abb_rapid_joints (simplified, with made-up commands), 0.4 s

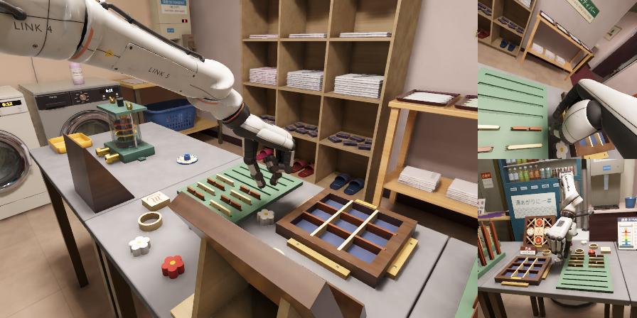R joints -13 21 92 -50 49 49, 739 82 73, 3 -2 -100, 89 -45 4, 1, tips 21 50 176, 23 84 178, 9 62 106, -14 57 94, -30 56 85. Torso joints 303. Base. Camera 237 -324 416, 64 65 -40, 71 -71 -2
MoveAbsJ [-13.2,20.8,91.6,-50.1,49.1,49.3], v10, fine, tool0;
g_MoveTo 1.4;
Set_thumb [21.0,50.2,176.4];
Set_index [22.6,83.5,178.2];
Set_middle [8.7,62.2,105.6];
Set_ring [-14.1,57.0,93.5];
Set_little [-30.5,55.7,84.8];
Set_torso [303.4];
Set_base [0.0,0.0,0.0];

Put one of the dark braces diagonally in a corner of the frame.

MoveAbsJ [-13.3,19.1,93.6,-35.8,39.6,29.8], v150, fine, tool0;
Set_thumb [21.1,50.3,176.4];
Set_index [22.5,83.6,178.2];
Set_middle [8.7,62.3,105.7];
Set_ring [-14.1,57.0,92.9];
Set_little [-29.6,55.9,84.4];
Set_base [0.1,-0.1,0.0];
